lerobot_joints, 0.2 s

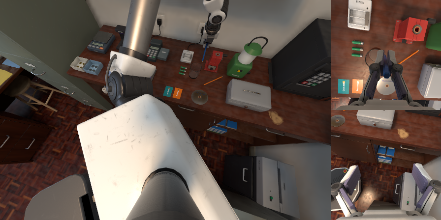R joints 165 63 121 -22 -23 111, 507 -328 321, 46 62 -63, 83 -55 7, 96. L joints 141 31 104 -72 -29 91, 581 462 236, 29 21 -93, 78 -62 10, 6. Torso joints 781. Camera 82 48 707, 17 32 -93, 88 -47 0
{"right_j1.pos": 165.3, "right_j2.pos": 62.5, "right_j3.pos": 120.8, "right_j4.pos": -22.2, "right_j5.pos": -22.8, "right_j6.pos": 110.7, "right_grip.pos": 100, "left_j1.pos": 141.3, "left_j2.pos": 30.5, "left_j3.pos": 104.0, "left_j4.pos": -71.7, "left_j5.pos": -29.0, "left_j6.pos": 91.2, "left_grip.pos": 6, "t1.pos": 780.7}

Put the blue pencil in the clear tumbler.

{"right_j1.pos": 165.3, "right_j2.pos": 62.4, "right_j3.pos": 120.9, "right_j4.pos": -22.3, "right_j5.pos": -22.7, "right_j6.pos": 110.8, "right_grip.pos": 100, "left_j1.pos": 145.2, "left_j2.pos": 40.3, "left_j3.pos": 111.4, "left_j4.pos": -84.8, "left_j5.pos": -28.5, "left_j6.pos": 91.6, "left_grip.pos": 0, "t1.pos": 780.7}
